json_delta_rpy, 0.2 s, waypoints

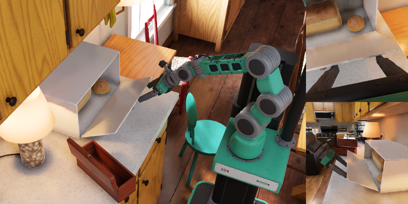R -24 -506 1005, 1 -71 -71, -100 -1 0, 99. Camera 1434 54 2331, -71 -25 -66, -38 93 5

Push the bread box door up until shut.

{"arm": {"position": {"x": -0.3, "y": -30.7, "z": 38.9}, "rotation": {"roll": -0.1, "pitch": 0.0, "yaw": -0.4}}}
